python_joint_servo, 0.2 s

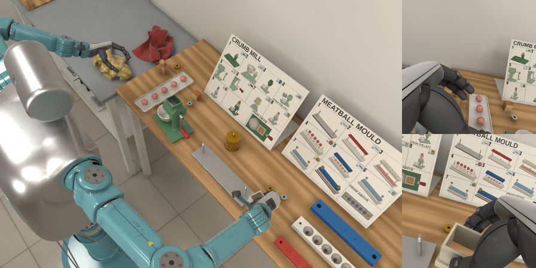R joints 74 91 -84 90 111 -35 8, 470 -502 1014, 10 42 -90, 98 -22 1, 40, tips 15 19 124, 24 74 125, 6 74 125. L joints 12 98 -27 135 19 -20 134, 439 267 1086, 31 -73 -61, -93 -37 -3, 64, tips 16 -7 124, 24 -86 126, 6 -86 125. Torso joints 359. Base. Camera -13 -752 2150, 37 42 -83, 76 -65 1
right.servo_j([1.298, 1.580, -1.462, 1.570, 1.945, -0.604, 0.134])
right.gripper.move(0.040)
right.move_thumb(0.015, 0.019, 0.124)
right.move_index(0.024, 0.074, 0.125)
right.move_middle(0.006, 0.074, 0.125)
left.servo_j([0.203, 1.709, -0.473, 2.357, 0.330, -0.350, 2.338])
left.gripper.move(0.064)
left.move_thumb(0.016, -0.007, 0.124)
left.move_index(0.024, -0.086, 0.126)
left.move_middle(0.006, -0.086, 0.125)
torso.move(0.359)
base.move(0.000, 0.000, 0.000)

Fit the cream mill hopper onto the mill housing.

right.servo_j([1.305, 1.587, -1.417, 1.760, 1.706, -0.607, 0.434])
right.gripper.move(0.025)
right.move_thumb(0.017, 0.049, 0.116)
right.move_index(0.022, 0.058, 0.122)
right.move_middle(0.006, 0.059, 0.121)
left.gripper.move(0.065)
left.move_index(0.024, -0.087, 0.126)
left.move_middle(0.006, -0.087, 0.125)
